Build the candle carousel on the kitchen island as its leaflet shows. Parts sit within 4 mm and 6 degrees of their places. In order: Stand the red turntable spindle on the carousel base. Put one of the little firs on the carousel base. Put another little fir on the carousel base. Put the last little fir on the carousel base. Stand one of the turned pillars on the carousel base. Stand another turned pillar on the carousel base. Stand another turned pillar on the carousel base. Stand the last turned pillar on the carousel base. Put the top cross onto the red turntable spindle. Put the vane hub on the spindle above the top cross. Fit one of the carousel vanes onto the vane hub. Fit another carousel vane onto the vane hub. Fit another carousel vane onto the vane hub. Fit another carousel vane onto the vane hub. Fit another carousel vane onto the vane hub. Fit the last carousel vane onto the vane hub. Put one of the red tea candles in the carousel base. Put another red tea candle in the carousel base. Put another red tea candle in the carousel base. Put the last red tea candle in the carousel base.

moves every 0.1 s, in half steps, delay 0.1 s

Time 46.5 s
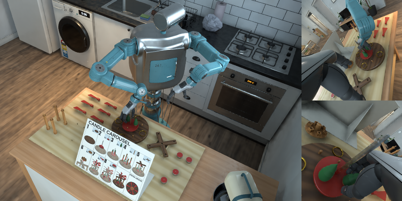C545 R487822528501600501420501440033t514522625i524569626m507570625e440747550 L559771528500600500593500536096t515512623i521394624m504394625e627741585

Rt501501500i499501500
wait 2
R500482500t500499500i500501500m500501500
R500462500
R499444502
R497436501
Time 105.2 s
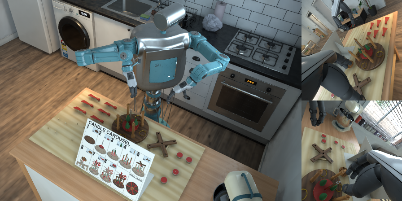C545 R492765530500600499531500405024t515527624i524566625m506566626e416739573 L559771528500600500593500536096t515512623i521394624m504394625e628740586

hold
R500500500 B500499497
B501498487
B501495473
B502492459
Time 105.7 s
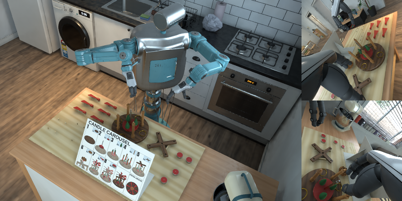C545 R488765531500600500529500404024t515527624i524566625m506566626e413739577 L555771527500600500594500534096t515512623i521394624m504394625e624740581

B502490447
B502488438
B502487432
B503487428
B503487427
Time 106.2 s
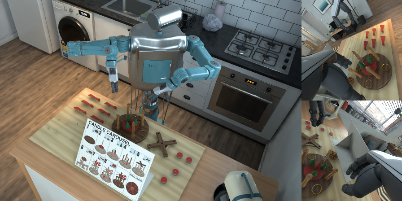C545 R458765541500600500507500400024t515527624i524566625m506566626e394739605 L523771522500600501599500512096t515512623i521394624m504394625e601740559

B502487430
B502487435
B502489442
B502491452
B502494465
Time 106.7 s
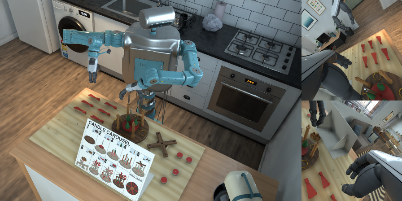C545 R427766561500600499481499402024t515527624i524566625m506566626e383739636 L484771526500600500599500486096t515512623i521394624m504394625e573740542

B501496479
hold
hold
hold
hold
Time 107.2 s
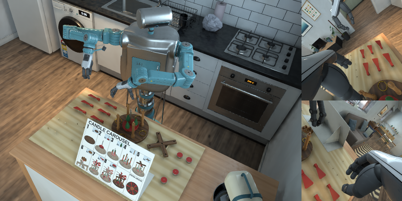C545 R423765564500600500477500403024t515527624i524566625m506566626e382739640 L479771527500600500598500482096t515512623i521394624m504394625e568740540

hold
hold
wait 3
Li501500500
Li502500500m501500500
Lm502500500
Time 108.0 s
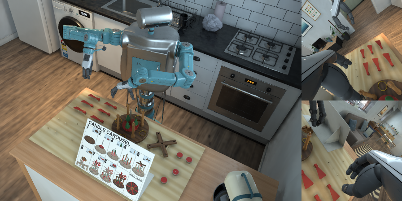C545 R423765564500600500477500403024t515527624i524566625m506566626e382739640 L479771527500600500598500482096t515512623i523395624m505394625e568740540

Li502500500
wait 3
L503500499i500502501
L515506492500492500500t500495501i500509501m500506500
L532514480500484500500t500489501i500514501m500512500
L556524467500474500500t500488501i500512500m500512500
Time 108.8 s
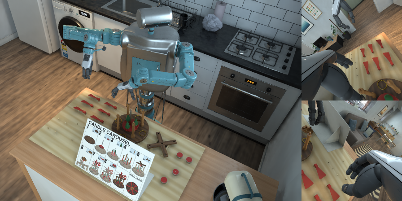C545 R423765564500600500477500403024t515527624i524566625m506566626e382739640 L482772525500600500599500488091t515507624i524404626m506399625e572741540

L573532457500466500500t500488500i500504499m500512500
L586542450500460500500t500495500i500504500m500505500
L589548447500456500500t500495500m500505500e589516514
L588554449500454500500t500493500i500506500e584516518
L588560451500454500500t500498500i500501500e576520521
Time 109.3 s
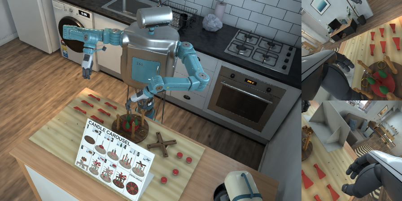C545 R423765564500600500477500403024t515527624i524566625m506566626e382739640 L504783513500600500597500524068t515495624i524412625m506411625e594746543

L584566454500454500500e568524524
L581572456500454500500
L578576457500456500500
L573582457500456500500
L569584458498454499500
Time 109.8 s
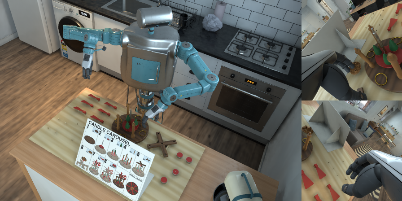C545 R423765564500600500477500403024t515527624i524566625m506566626e382739640 L525802501499600501579500561068t515494624i524412625m506412625e609753549

L567584457499454497500
L562576459500458500500
L553566463500464500500
L540550472498474499500
L526532482498482499500e503510504
